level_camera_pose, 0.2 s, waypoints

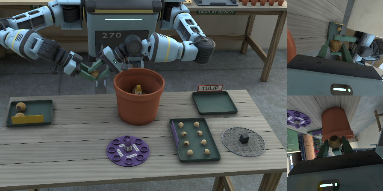R -177 804 1274, 80 59 11, -13 0 99, 41. L -166 797 1276, -77 61 -19, -60 -79 -8, 39. Base. Camera 1780, 3 58 82, 100 -5 0
R456701568580559511487500599041 L458699569423561481440421492039 B500500500

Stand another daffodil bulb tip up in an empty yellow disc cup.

R456701568580559511487500599053 L459699569423561481440421492037
